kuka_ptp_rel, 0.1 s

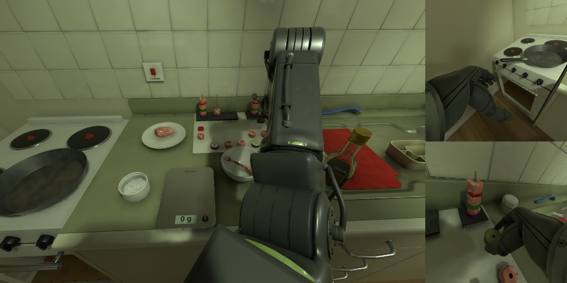R joints 153 54 119 82 -13 -3 -127, 266 -791 54, 39 -9 -91, -24 -97 0, 19, tips 13 16 104, 12 59 105, 5 36 59, -9 34 53, -17 33 48. L joints 113 89 -96 125 87 -60 59, 459 293 211, 9 -46 -88, -98 -18 0, 72, tips 13 3 104, 18 -82 105, 4 -82 105, -11 -82 102, -23 -83 89. Torso joints 748. Base. Head -58 40. Camera 97 -74 498, 41 -65 -64, -85 -53 0

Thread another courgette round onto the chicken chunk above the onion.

R: PTP_REL {A1 -2.28, A2 -2.13, A3 1.77, A4 -0.97, A5 0.87, A6 2.06, A7 1.49}
R: GRIP(3.7)
R: SET_middle({middle_x 0.0, middle_y 0.0, middle_z -1.5})
R: SET_ring({ring_x 0.1, ring_y -0.1, ring_z -0.9})
R: SET_little({little_x -0.5, little_y 0.0, little_z -0.9})
L: PTP_REL {A1 -0.01, A2 -0.07, A3 -0.01, A4 -0.04, A5 -0.02, A6 0.00, A7 0.03}
